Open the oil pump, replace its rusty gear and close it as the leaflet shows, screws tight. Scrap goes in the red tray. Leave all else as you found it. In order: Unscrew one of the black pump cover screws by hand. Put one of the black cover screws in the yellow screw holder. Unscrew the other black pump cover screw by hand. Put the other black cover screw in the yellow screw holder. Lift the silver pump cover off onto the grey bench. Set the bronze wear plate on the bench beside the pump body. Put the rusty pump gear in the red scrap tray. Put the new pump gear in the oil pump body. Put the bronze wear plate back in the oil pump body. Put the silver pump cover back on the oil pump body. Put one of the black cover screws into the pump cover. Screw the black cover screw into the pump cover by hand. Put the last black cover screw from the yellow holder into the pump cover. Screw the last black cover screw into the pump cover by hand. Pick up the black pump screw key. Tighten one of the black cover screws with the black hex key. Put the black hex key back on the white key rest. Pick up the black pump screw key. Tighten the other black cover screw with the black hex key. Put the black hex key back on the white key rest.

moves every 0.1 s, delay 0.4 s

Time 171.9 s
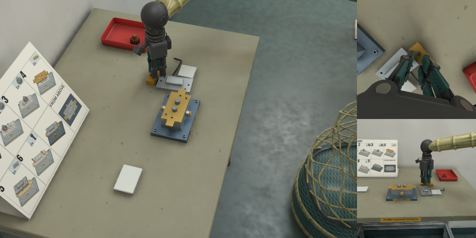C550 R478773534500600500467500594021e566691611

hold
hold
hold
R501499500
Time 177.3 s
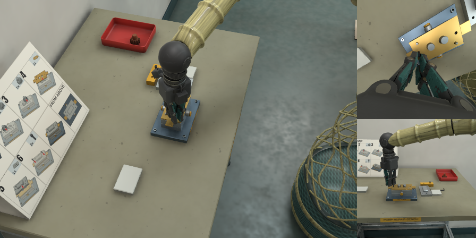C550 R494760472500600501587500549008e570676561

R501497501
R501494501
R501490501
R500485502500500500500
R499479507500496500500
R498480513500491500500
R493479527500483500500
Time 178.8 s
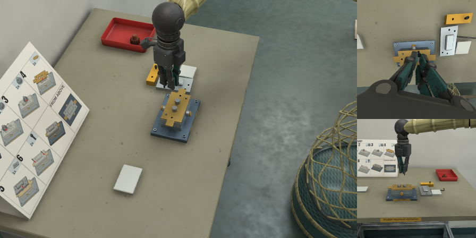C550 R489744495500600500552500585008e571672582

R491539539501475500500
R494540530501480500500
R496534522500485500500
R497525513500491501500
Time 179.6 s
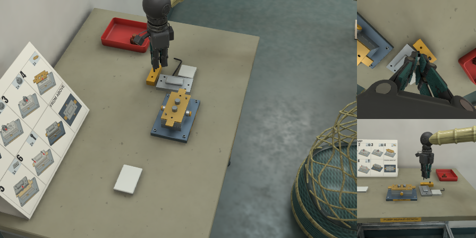C550 R480763533500600500470500595008e568687612

hold
R500500499
hold
hold
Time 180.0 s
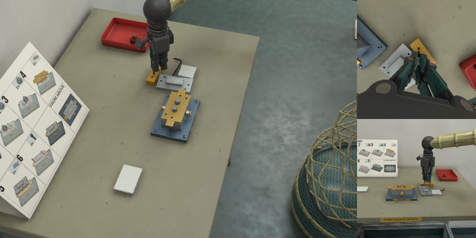C550 R480768535499600501467499594008e568689614

R499500499
R497501498
R496502498
R497503498
R499504499
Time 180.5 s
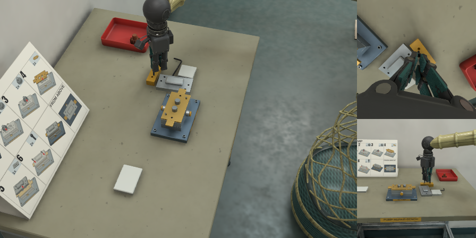C550 R480768535500600500467500594008e568689614

R500505500
R500505500
R500505500
R500506500
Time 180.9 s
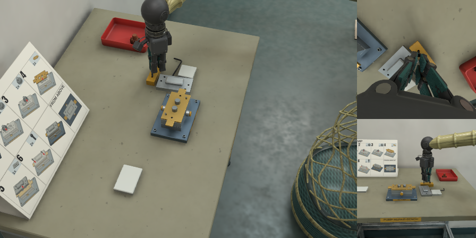C550 R478769534500600500467500594008e567690612

R500506500
R500505500
R501504500
hold
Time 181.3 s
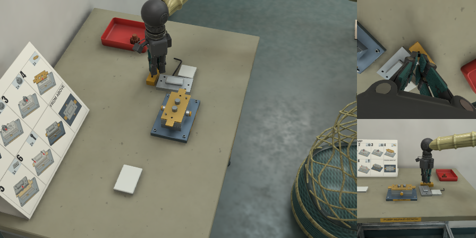C550 R478771534500600500467500594008e567691612

R500500500
hold
R500500499
hold
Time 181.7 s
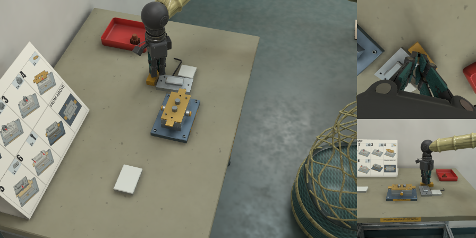C550 R478773534499600500467499594008e566692612

hold
hold
R500500500500500500510
R500500500500500500506
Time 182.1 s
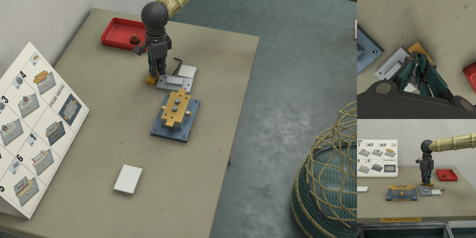C550 R478773534500600500467500594008e566692612

hold
hold
R500498499
R500495499
R501491499501502500500
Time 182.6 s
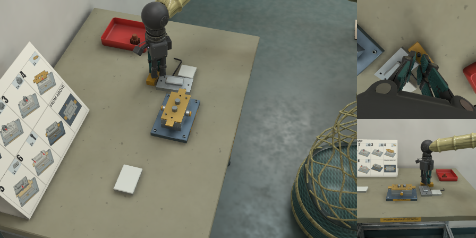C550 R478773534500600500467499594017e566692612

R504489499504512500500
R507489498508523500540
R508492496511531501540
R509494496512534503540
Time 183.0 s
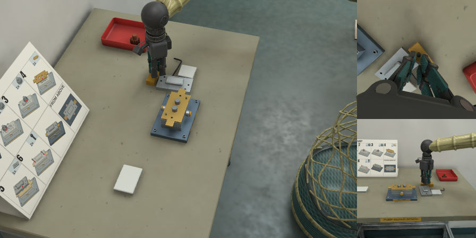C550 R478773534500600500467500594014e566692612

R509496497513535504540
R509495497513535505526
R509496496514535507500
R510495496514534508500
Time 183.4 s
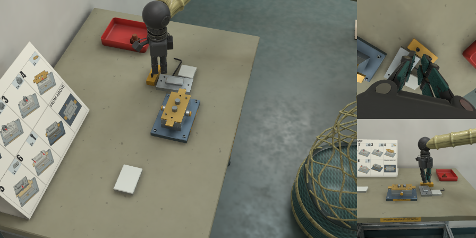C550 R480768533501599510497490599026e567685605

R510495496514533509500
R509495496514533511500
R509496496515533513500
R509496496515532513500
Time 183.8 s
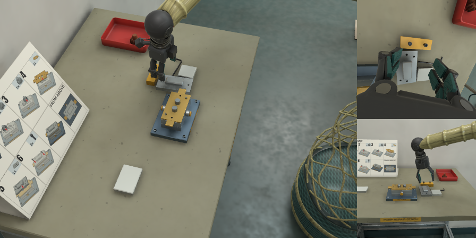C550 R484767532504596528549473583076e568678592

R510495496515531515500
R510496496515530516500
R509496496515528517500
R508499496514525516500
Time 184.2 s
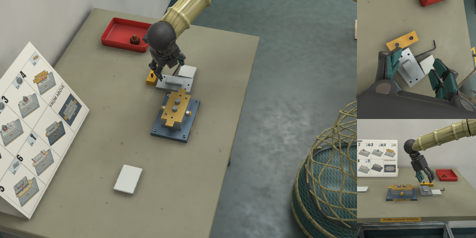C550 R489765530508588547589472536076e570673574

R505504497509515510500
R502508499504506503500
R500507501
R500505500
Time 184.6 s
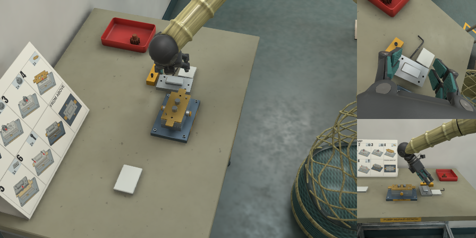C550 R493763529512579560599490494076e572671563

hold
hold
hold
R500505501
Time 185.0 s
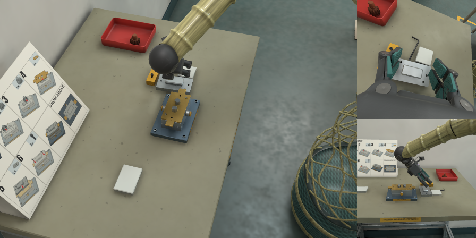C550 R494766528514575565598499479076e572673558

R501510500500500501500
R501514500
R500514500
R500512500501499500500
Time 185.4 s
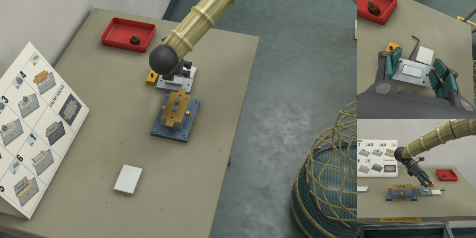C550 R494766528514575565598499480076e572673557

R500508500
R501505499500500500500
hold
R500501500
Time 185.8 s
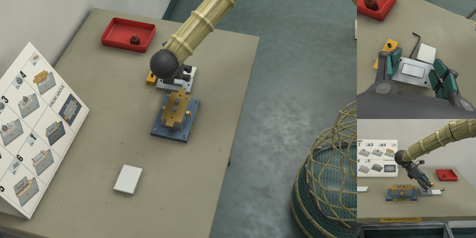C550 R494772528513575565598500479076e571675557

R500500500500500500460
R500500500500500500460
R500500500500500500460
R501500500500500500460
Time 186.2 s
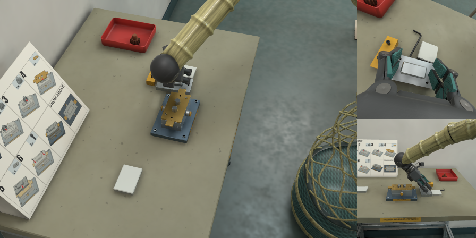C550 R494774528513575565598500480076e571676557

R501500500500500500490
R500500500500500500490
R500500500500500500490
hold
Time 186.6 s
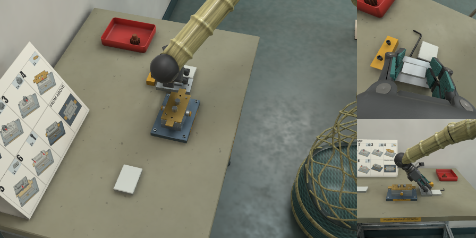C550 R494774528513575565598500480062e570677557

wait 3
R500492500
R500484500
R501477500
R501473498500499500500
R501470493498494500500
R502469487496488500500
R505468477494479499500
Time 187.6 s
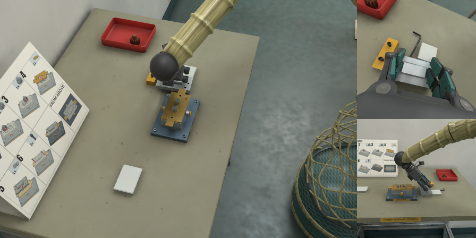C550 R494772528513575565598500480062e571675557

R507470468492471498500
R508478464493467499500
R509487462494465500500
R509495461496464501500
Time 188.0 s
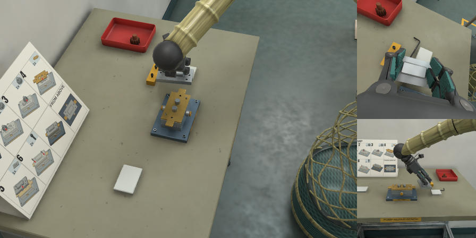C550 R494760526507577564599500489062e575667558

R508498462497464502500
R508502462499464503500
R508503463501465504500
R509506463503466505500
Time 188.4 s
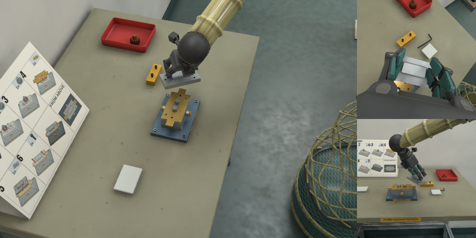C550 R498750511480582553593499536062e583656562

R508507465504468506500
R506505474503476505500
R504503485502486503500
R502502493501493502500
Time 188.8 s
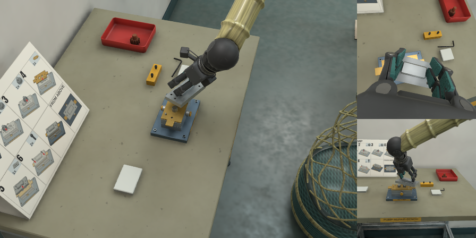C550 R501751495452581534561503579062e587650564

R502501496501496501500
hold
hold
hold
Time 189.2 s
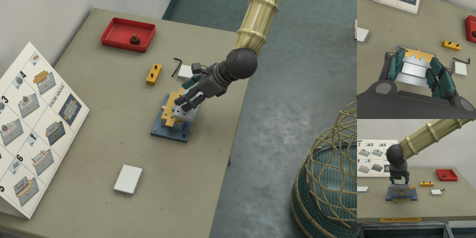C550 R503753483437576518530502595062e589648563

R497500502
R493499505
R487499508
R484499511
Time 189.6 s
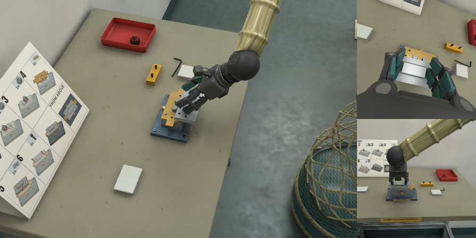C550 R504754482436575516526501596062e589648563

R483500511
R484499511500501501500
R489501508
R495503503
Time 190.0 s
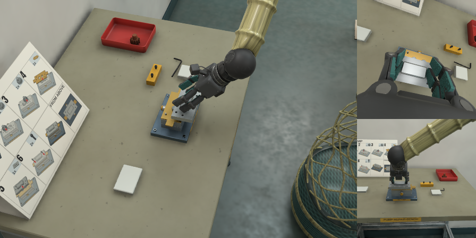C550 R500754484436575517526501596062e588649565

R499502500
R500500500
hold
hold
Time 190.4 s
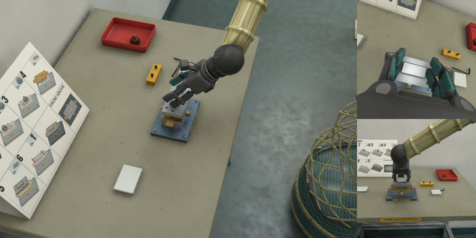C550 R494754489436575517527502596062e586651567

hold
hold
hold
hold
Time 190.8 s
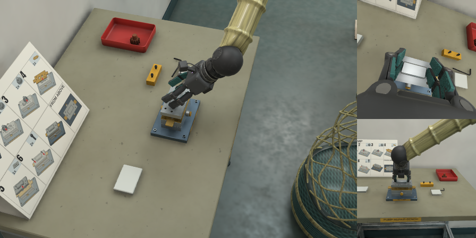C550 R493755489436575517527501596062e585652567

R500501500
R501503500
R501504500
R501504500
R501505499
R500505500
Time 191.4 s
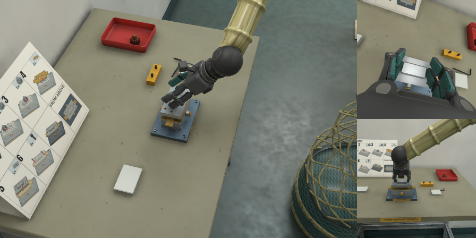C550 R493756489436575517527501596062e585652567

R500504500
R500503500e500500496
R501503500
hold
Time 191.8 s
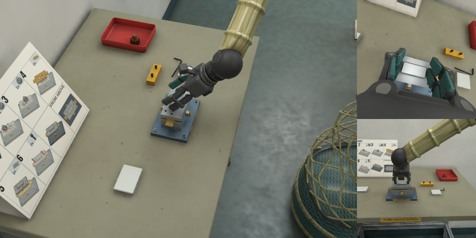C550 R493758489436575517527502596062e585653566

hold
R500499500500500500500
hold
hold
